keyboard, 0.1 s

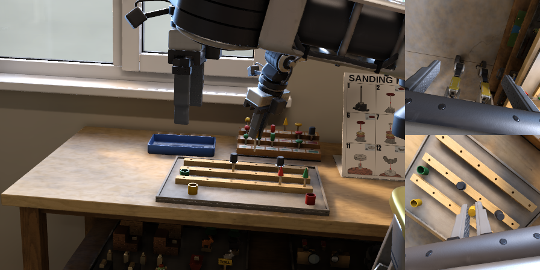R 149 363 1278, -20 96 21, 73 0 69, 12. L -13 188 794, 0 100 0, 16 0 99, 110. Base. Camera 502, 1 28 96, 100 -4 0

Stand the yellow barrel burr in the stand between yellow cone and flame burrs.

R> d1 r1 w24 e2 x4
